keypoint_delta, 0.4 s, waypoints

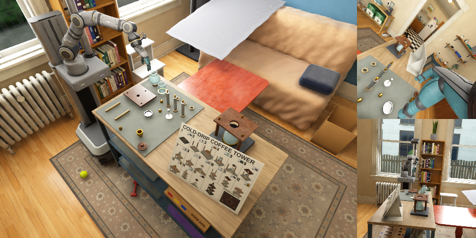R -198 716 1043, 3 100 -5, 56 -6 -82, 74, tips 13 -5 105, 17 80 107, 3 84 106. Base. Camera 1063, -1 75 66, 100 1 0

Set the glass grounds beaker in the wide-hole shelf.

R546589546493499486515499516t500504501i500503498m500497500 B500500500
